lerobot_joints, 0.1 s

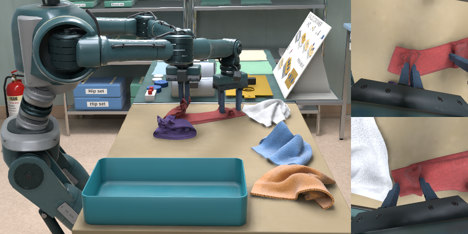R joints 87 0 -100 45 -86 81 -55, 583 -16 21, 0 -1 -100, -99 -17 0, 52. L joints 85 13 -89 94 85 -90 148, 423 -13 61, 0 0 -100, 92 -39 0, 6. Torso joints 362. Base. Camera 8 -1675 576, 21 92 -32, 97 -23 -3
{"right_j1.pos": 86.6, "right_j2.pos": 0.2, "right_j3.pos": -99.8, "right_j4.pos": 45.2, "right_j5.pos": -85.8, "right_j6.pos": 80.8, "right_j7.pos": -54.8, "right_grip.pos": 47, "left_j1.pos": 85.0, "left_j2.pos": 12.9, "left_j3.pos": -89.2, "left_j4.pos": 93.9, "left_j5.pos": 84.9, "left_j6.pos": -90.2, "left_j7.pos": 148.0, "left_grip.pos": 5, "t1.pos": 362.4, "forward.pos": 0.0, "left.pos": 0.0, "turn_left.pos": 0.0}

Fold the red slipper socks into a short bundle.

{"right_j1.pos": 86.6, "right_j2.pos": 0.2, "right_j3.pos": -99.7, "right_j4.pos": 45.1, "right_j5.pos": -85.7, "right_j6.pos": 80.9, "right_j7.pos": -54.9, "right_grip.pos": 47, "left_j1.pos": 83.8, "left_j2.pos": 11.7, "left_j3.pos": -89.8, "left_j4.pos": 90.7, "left_j5.pos": 83.5, "left_j6.pos": -88.8, "left_j7.pos": 149.2, "left_grip.pos": 7, "t1.pos": 362.3, "forward.pos": 0.0, "left.pos": -0.1, "turn_left.pos": 0.0}
